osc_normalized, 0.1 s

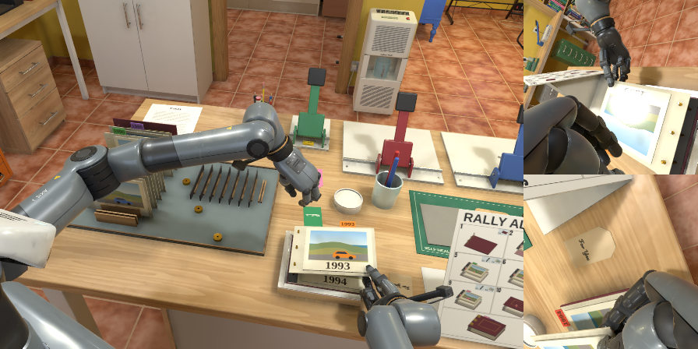R 618 -289 104, 70 71 -8, 6 -17 -98, 0, tips 17 39 123, 24 54 125, 6 54 124, -14 43 57. L 658 -73 209, 34 7 -94, 9 99 11, 13, tips 16 -32 123, 25 -62 125, 6 -61 124, -13 -40 67. Base. Camera 12 -329 870, 66 37 -65, 50 -86 3

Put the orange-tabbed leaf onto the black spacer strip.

[-0.001, 0.008, -0.014, -0.054, -0.031, 0.000, 1.00, 0.000, 0.000, 0.000, 0.000, 0.000, 0.000, 0.000, 0.000, 0.000, 0.000, 0.000, 0.000, 0.014, 0.044, -0.032, 0.000, 0.000, 0.028, 0.72, 0.000, 0.000, 0.000, 0.000, 0.000, 0.000, 0.000, 0.000, 0.000, 0.000, 0.000, 0.000, 0.000, 0.000, 0.000]
